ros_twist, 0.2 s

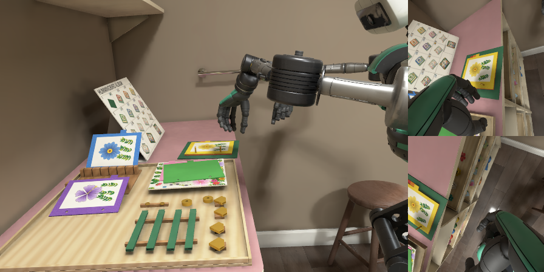R 467 -467 102, 14 94 -31, 22 -33 -92, 36, tips 16 12 114, 15 83 118, 6 44 74, -10 40 66, -21 39 60. L 563 -202 114, 1 10 -99, -74 67 6, 37, tips 15 -21 124, 21 -73 125, 4 -73 125, -13 -73 121, -28 -75 110. Base. Camera 349 861 385, 29 -92 -26, -96 -28 -7

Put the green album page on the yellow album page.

right_twist: {linear: {x: 0.056, y: 0.098, z: 0.014}, angular: {x: -0.30, y: -0.24, z: 0.39}}
right_gripper: {position: 0.023}
right_thumb: {thumb_x: 0.003, thumb_y: 0.037, thumb_z: -0.001}
right_index: {index_x: 0.005, index_y: -0.036, index_z: -0.018}
right_middle: {middle_x: 0.000, middle_y: 0.000, middle_z: 0.000}
right_ring: {ring_x: 0.000, ring_y: 0.000, ring_z: 0.000}
right_little: {little_x: 0.000, little_y: 0.000, little_z: 0.000}
left_twist: {linear: {x: -0.012, y: 0.047, z: 0.026}, angular: {x: 0.58, y: -0.25, z: -0.40}}
left_gripper: {position: 0.037}
left_thumb: {thumb_x: 0.000, thumb_y: 0.000, thumb_z: 0.000}
left_index: {index_x: 0.000, index_y: 0.000, index_z: 0.000}
left_middle: {middle_x: 0.000, middle_y: 0.000, middle_z: 0.000}
left_ring: {ring_x: 0.000, ring_y: 0.000, ring_z: 0.000}
left_little: {little_x: 0.000, little_y: 0.000, little_z: 0.000}
cmd_vel: {linear: {x: 0.000, y: 0.000}, angular: {z: 0.00}}
